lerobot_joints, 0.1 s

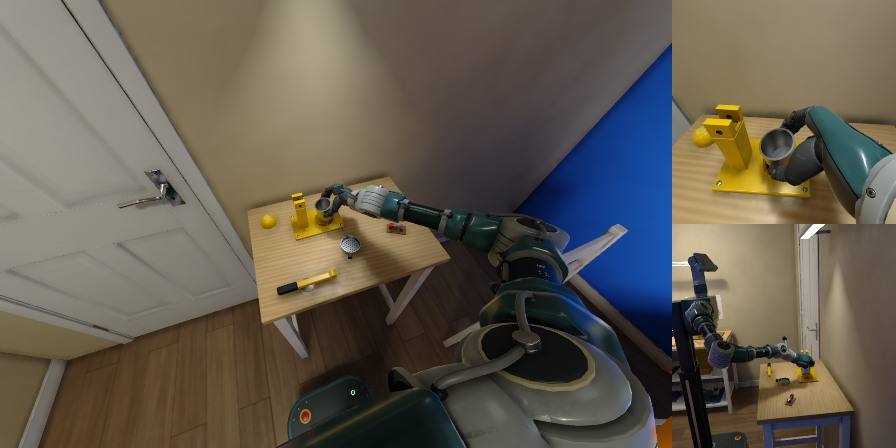R joints 43 57 -63 96 33 -28 83, 623 -188 88, 26 54 -80, 95 -28 12, 51, tips 15 14 124, 24 81 125, 6 80 125, -10 43 56, -22 41 51. Torso joints 786. Camera 124 -32 650, 58 -22 -78, -36 -93 0
{"j1.pos": 43.1, "j2.pos": 56.9, "j3.pos": -63.2, "j4.pos": 96.0, "j5.pos": 33.2, "j6.pos": -27.9, "j7.pos": 83.3, "grip.pos": 54, "thumb_x.pos": 14.8, "thumb_y.pos": 13.9, "thumb_z.pos": 124.5, "index_x.pos": 23.7, "index_y.pos": 80.7, "index_z.pos": 125.5, "middle_x.pos": 6.3, "middle_y.pos": 79.8, "middle_z.pos": 125.4, "ring_x.pos": -10.0, "ring_y.pos": 43.2, "ring_z.pos": 55.7, "little_x.pos": -21.8, "little_y.pos": 41.2, "little_z.pos": 50.8, "t1.pos": 785.6}

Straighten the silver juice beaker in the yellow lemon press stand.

{"j1.pos": 35.4, "j2.pos": 54.3, "j3.pos": -54.8, "j4.pos": 97.3, "j5.pos": 23.0, "j6.pos": -31.5, "j7.pos": 95.7, "grip.pos": 39, "thumb_x.pos": 16.0, "thumb_y.pos": 31.3, "thumb_z.pos": 122.2, "index_x.pos": 22.8, "index_y.pos": 72.1, "index_z.pos": 124.7, "middle_x.pos": 6.2, "middle_y.pos": 71.8, "middle_z.pos": 123.8, "ring_x.pos": -10.2, "ring_y.pos": 43.5, "ring_z.pos": 55.5, "little_x.pos": -21.4, "little_y.pos": 41.2, "little_z.pos": 50.7, "t1.pos": 785.7}
